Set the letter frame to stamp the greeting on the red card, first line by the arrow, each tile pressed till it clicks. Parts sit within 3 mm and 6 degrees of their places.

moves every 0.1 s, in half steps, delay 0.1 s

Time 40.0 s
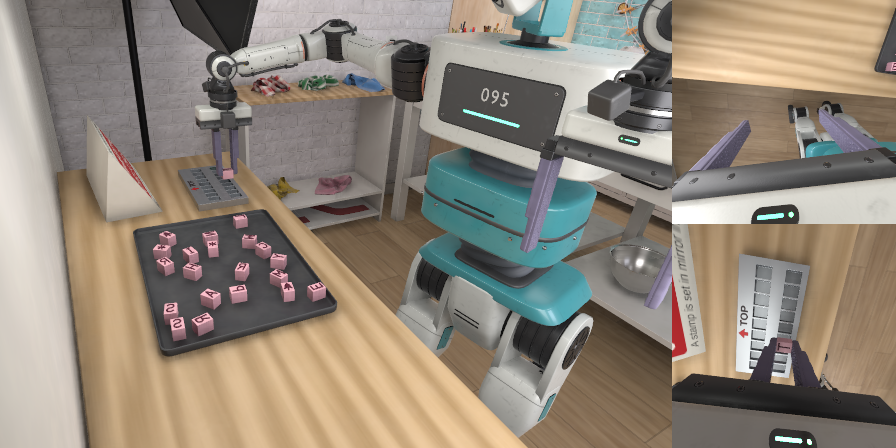C529 R437623536500600500588500548027e506541562 L579575365500600500431500572128e640533330

R500500500500500500500
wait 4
R500510500
R501520501
R499522501
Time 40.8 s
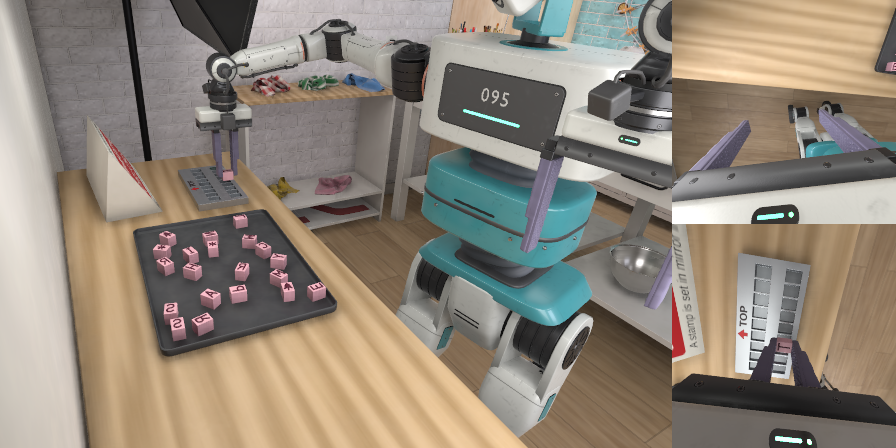C529 R437624536500600500588500548027e506541562 L579575365500600500431500572128e640533329

R500518500
R500516500
R500516500
R500524500
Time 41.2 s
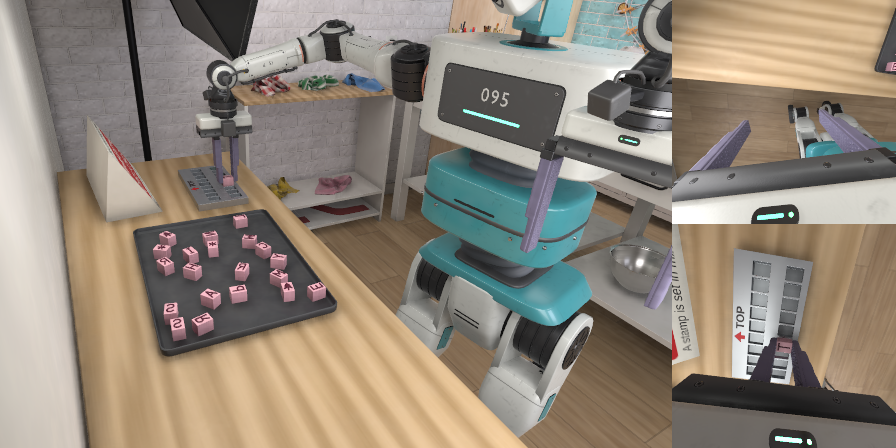C529 R437629536500600500588500548027e505541562 L579575365500600500431500572128e640533329

R500528500
R501522501
R501520501
R501508501
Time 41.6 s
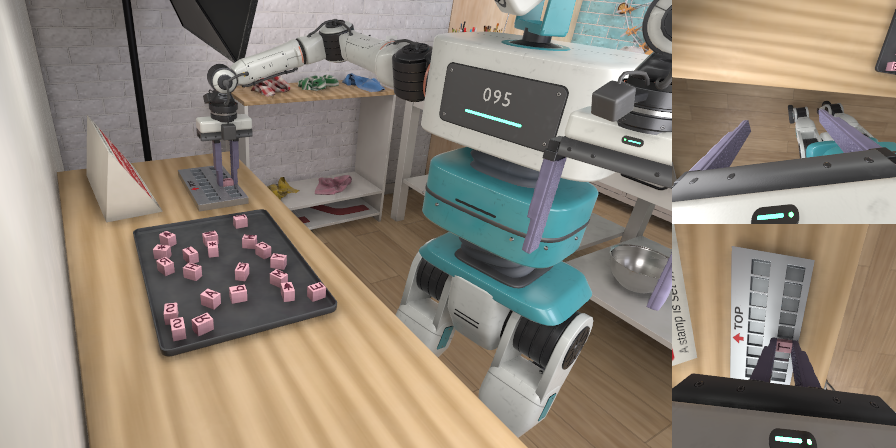C529 R437631536500600500588500548027e504541561 L580575364500600500431500572128e640533330

R501496501
R501494501
hold
hold
R500494500
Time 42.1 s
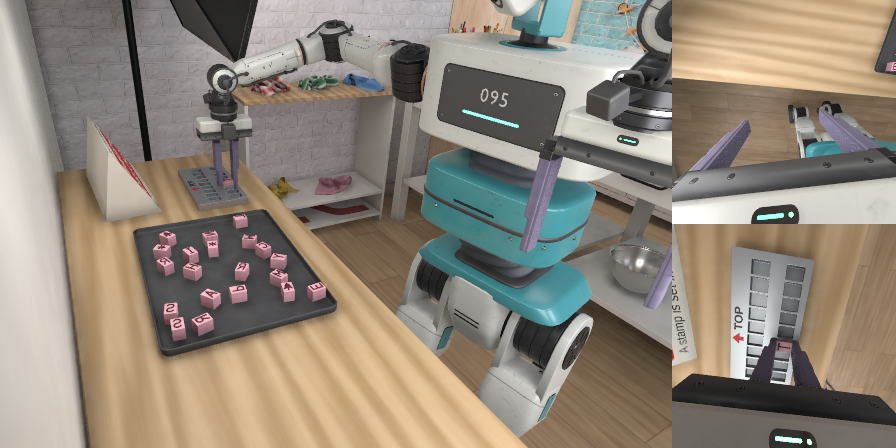C529 R437631536500600500588500548027e505541562 L579575365500600500431500572128e640533330

R500494500500500500511
hold
hold
hold
R500496500
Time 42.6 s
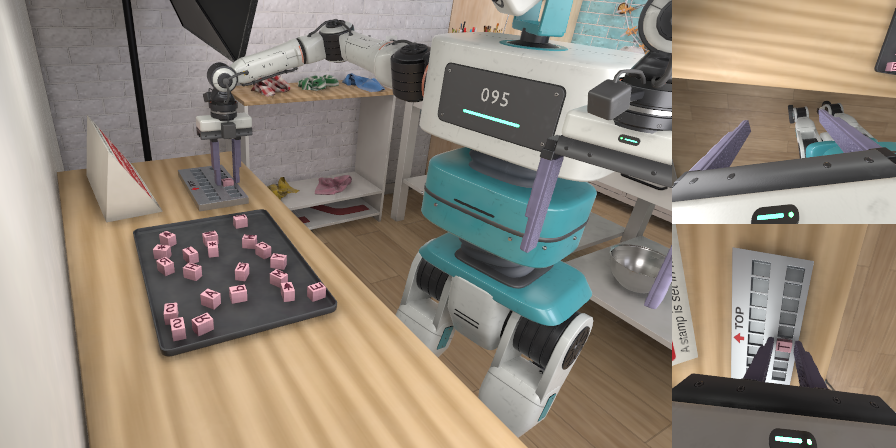C529 R437630536500600500588500548038e505541562 L579575365500600500431500572128e640533330

R500482500
R501466499
R501462487500502500500
R502466470500502500496
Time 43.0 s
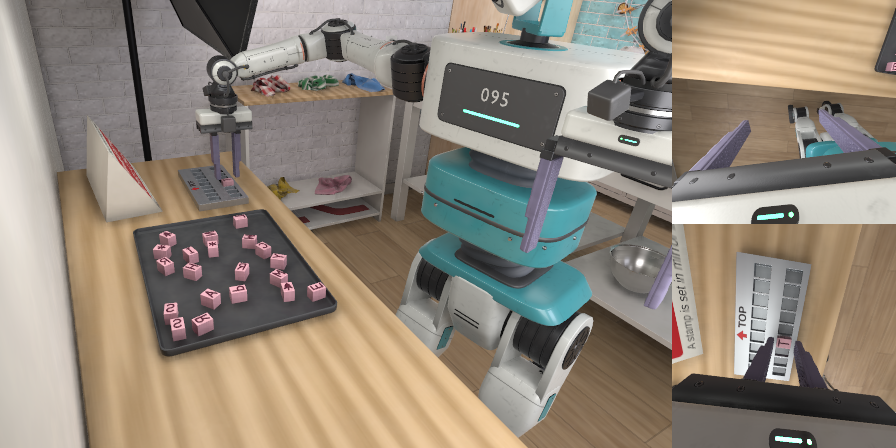C529 R437626536500600500588500548038e506541562 L579575365500600500431500572128e640533329

R502476445500502500500
R505484419500504500500
R506490393500506500500
R505496374500506497500
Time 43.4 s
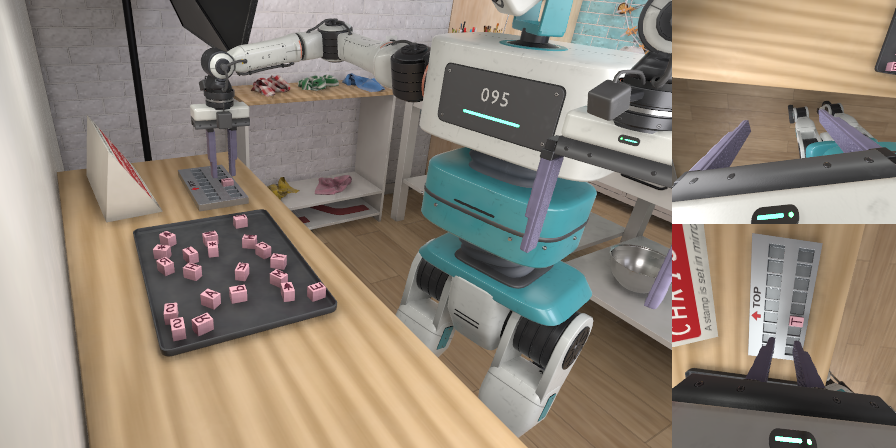C529 R438620522499600500589501545034e503541561 L579575365500600500431500572128e640533329

R505500366499508499500
R508500366500508500500
R508500366500506500500
R508500366499506499500e434520425
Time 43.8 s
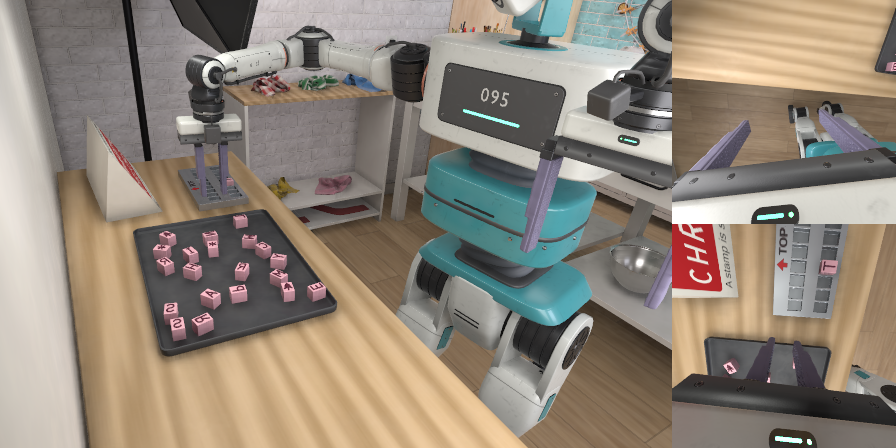C529 R439619492500600501591500541034e490545551 L579575365500600500431500572128e640533329

R508500366499508499500e438512418
R505500366499508501500
R506500367499506501500
R508500366500506500500
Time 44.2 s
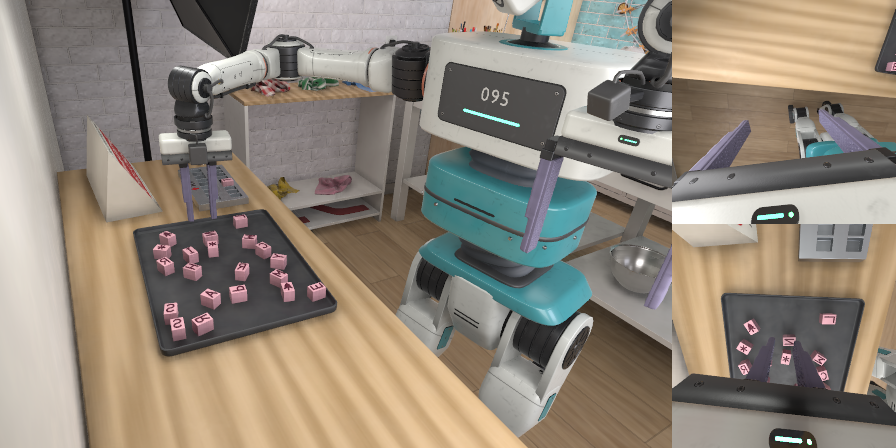C529 R440619463500600500593500535034e476549532 L579575365500600500431500572128e640533329

R506500364500508500500
R506500364499508501500
R506502367499506501500
R506502370499506501500
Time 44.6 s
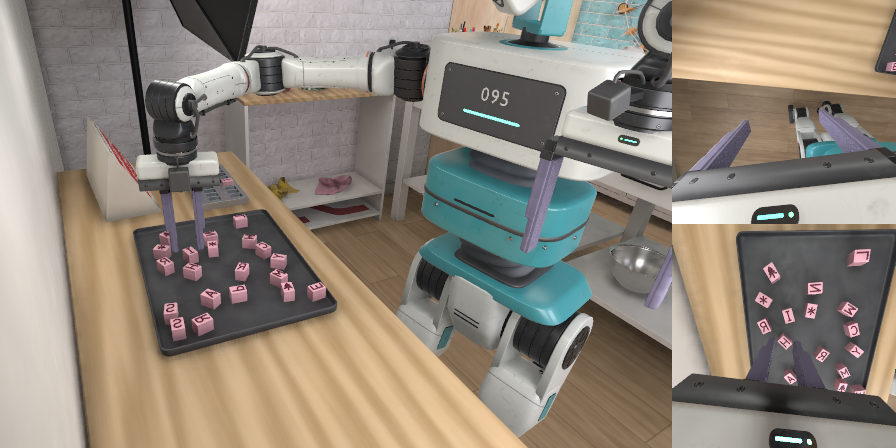C529 R441619433501600501595499530034e468552507 L579575365500600500431500572128e640533329

R505508383499506501500
R503512401499506501500
R503518429
R502520453497502503500
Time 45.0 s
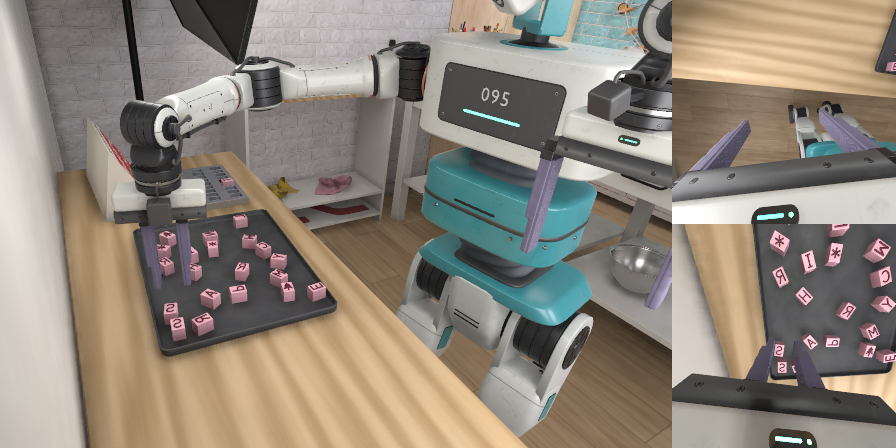C529 R442621409501600501597499526034e468553481 L579575365500600500431500572128e640533329

R499520476
R497516489
R499510496
R499504499500500500500
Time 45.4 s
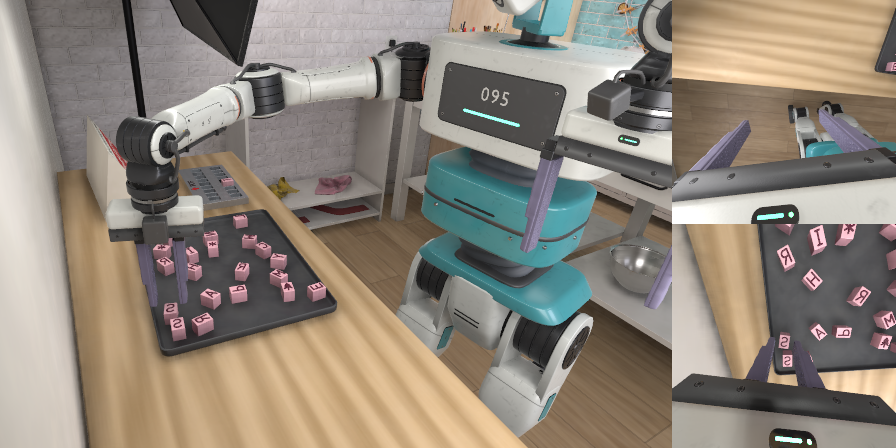C529 R442625404500600500597500525034e470555474 L579575365500600500431500572128e640533329

hold
hold
R501512501
R501524501
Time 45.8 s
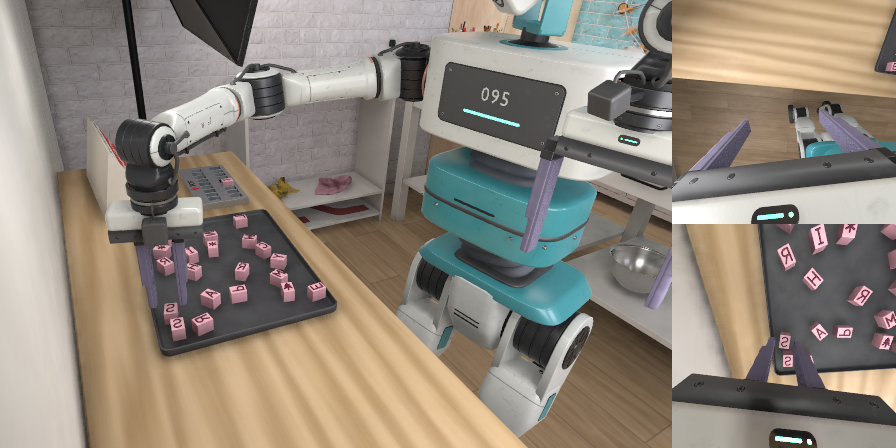C529 R442625404500600500597500525034e470555474 L579575365500600500431500572128e640533330

R500528500500498500500
R500522500
R500514500
R500506500500500500466
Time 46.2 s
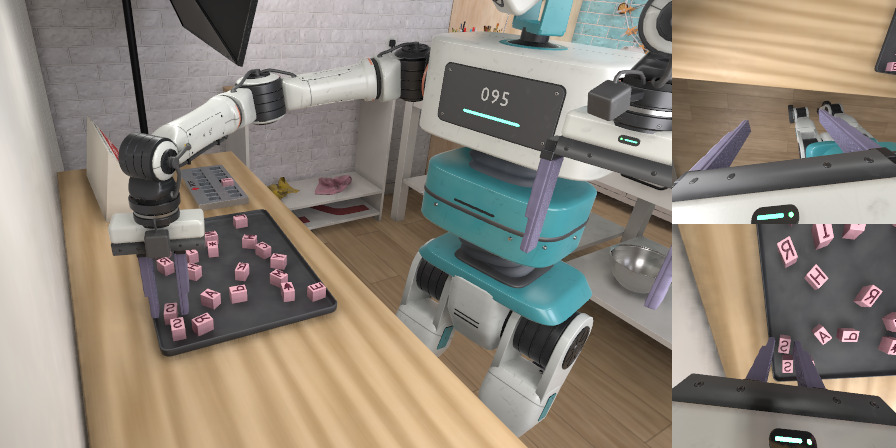C529 R442631404500600500597500526034e470558474 L579575365500600500431500572128e640533330

R500502500
hold
hold
hold
